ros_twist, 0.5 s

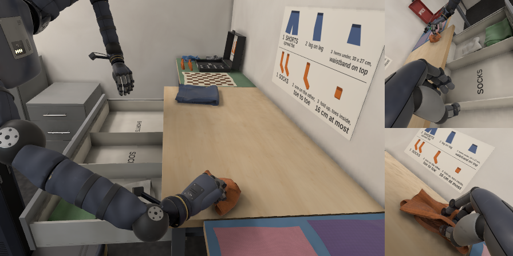R 698 -360 166, 57 43 -70, 56 42 72, 1, tips 16 37 124, 28 55 126, 2 51 123, -10 43 56, -22 42 51. L 373 249 245, 10 -24 -97, -37 89 -26, 25, tips 15 -26 125, 21 -67 126, 4 -67 126, -13 -67 122, -27 -70 109. Base. Camera 567 -874 624, 11 89 -45, 99 -10 4

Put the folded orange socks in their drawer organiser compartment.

right_twist: {linear: {x: 0.000, y: 0.002, z: 0.029}, angular: {x: 0.04, y: -0.05, z: 0.01}}
right_gripper: {position: 0.000}
right_thumb: {thumb_x: 0.000, thumb_y: 0.000, thumb_z: 0.000}
right_index: {index_x: 0.000, index_y: 0.000, index_z: 0.000}
right_middle: {middle_x: 0.000, middle_y: 0.000, middle_z: 0.000}
right_ring: {ring_x: 0.000, ring_y: 0.000, ring_z: 0.000}
right_little: {little_x: 0.000, little_y: 0.000, little_z: 0.000}
left_twist: {linear: {x: 0.000, y: 0.000, z: 0.000}, angular: {x: 0.00, y: 0.00, z: 0.00}}
left_gripper: {position: 0.026}
left_thumb: {thumb_x: 0.000, thumb_y: 0.000, thumb_z: 0.000}
left_index: {index_x: 0.000, index_y: 0.000, index_z: 0.000}
left_middle: {middle_x: 0.000, middle_y: 0.000, middle_z: 0.000}
left_ring: {ring_x: 0.000, ring_y: 0.000, ring_z: 0.000}
left_little: {little_x: 0.000, little_y: 0.000, little_z: 0.000}
cmd_vel: {linear: {x: 0.000, y: 0.000}, angular: {z: 0.000}}
